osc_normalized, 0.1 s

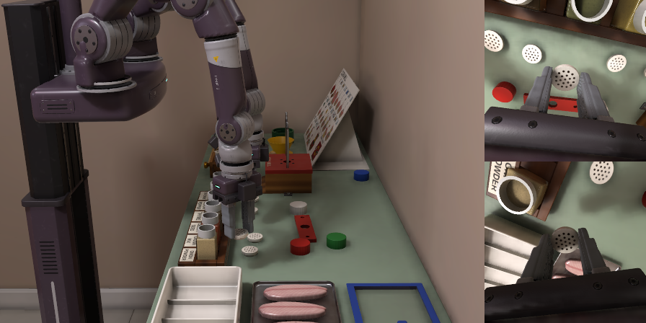R 351 -316 109, 0 0 -100, 80 60 0, 37. L 372 -79 109, 0 0 -100, -1 100 0, 37. Base. Camera 415 -1521 649, -4 95 -31, 100 3 -3

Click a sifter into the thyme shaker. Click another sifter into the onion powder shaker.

[-0.067, 0.029, 0.067, 0.007, -0.001, 0.230, 0.42, -0.129, 0.010, 0.065, 0.000, 0.000, 0.000, 0.43, 0.000, 0.000, 0.000]
